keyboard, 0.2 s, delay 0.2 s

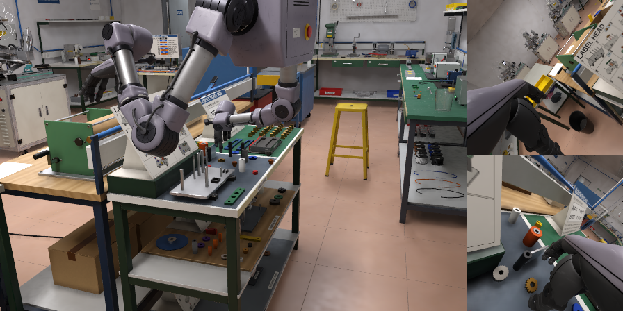R -75 554 1892, -1 100 4, -17 -4 99, 68, tips 15 5 124, 24 88 126, 5 88 125, -11 40 67, -27 37 60. L -385 228 1287, -19 98 -8, 82 12 -56, 96, tips 15 12 123, 26 -105 124, 5 -106 125, -16 -106 122, -40 -102 103. Base. Camera 1424, -1 30 95, 100 2 0

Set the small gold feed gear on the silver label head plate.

R> f4 x20 thumb 0 -1 0 index 0 2 0 middle 0 2 0 ring 0 1 -1 little 0 1 -1
